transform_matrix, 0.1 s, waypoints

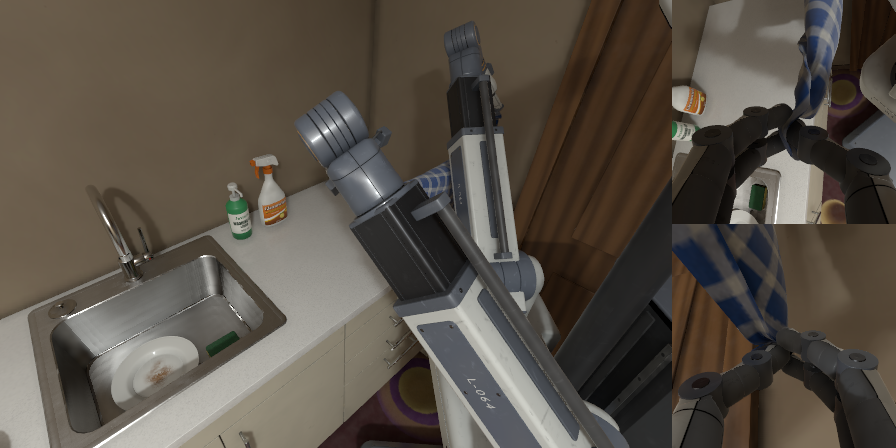R -27 -618 1359, -54 -36 -76, 54 -84 2, 0, tips 0 -4 142, 12 2 146, -12 4 146. L 317 -194 1347, -16 -65 -74, -71 60 -37, 0, tips 0 7 144, 12 -2 146, -12 -3 146. Camera 323 340 1675, 6 -80 -60, -100 -7 -1
right matrix: 0.646 0.542 -0.537 -0.027 0.403 -0.840 -0.363 -0.618 -0.648 0.018 -0.761 1.359; gripper: 0.000; thumb: 0.000 -0.004 0.142; index: 0.012 0.002 0.146; middle: -0.012 0.004 0.146
left matrix: -0.690 -0.706 -0.158 0.317 -0.466 0.601 -0.649 -0.194 0.553 -0.374 -0.744 1.347; gripper: 0.000; thumb: 0.000 0.007 0.144; index: 0.012 -0.002 0.146; middle: -0.012 -0.003 0.146

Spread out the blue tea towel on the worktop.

right matrix: 0.682 0.605 -0.412 0.015 0.347 -0.763 -0.546 -0.651 -0.644 0.229 -0.730 1.353; thumb: 0.000 0.020 0.126; index: 0.012 -0.021 0.132; middle: -0.012 -0.021 0.131
left matrix: -0.704 -0.701 -0.110 0.330 -0.492 0.594 -0.636 -0.221 0.512 -0.394 -0.764 1.307; gripper: 0.001; thumb: 0.000 -0.023 0.123; index: 0.012 0.023 0.131; middle: -0.012 0.022 0.131
